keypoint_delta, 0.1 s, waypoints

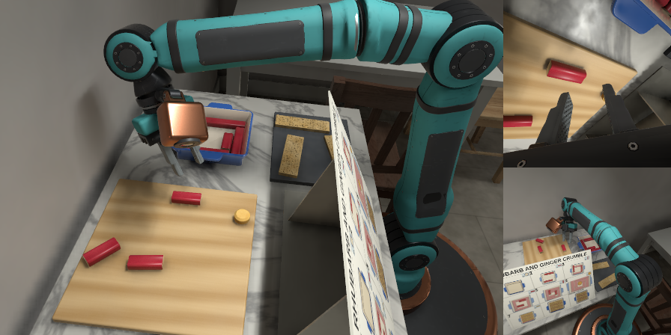R -87 510 531, 39 88 -26, 76 -15 64, 38. Base. Camera 606, 5 69 72, 100 -7 0

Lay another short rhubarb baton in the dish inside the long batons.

R492496453498507517484512531 B501500500
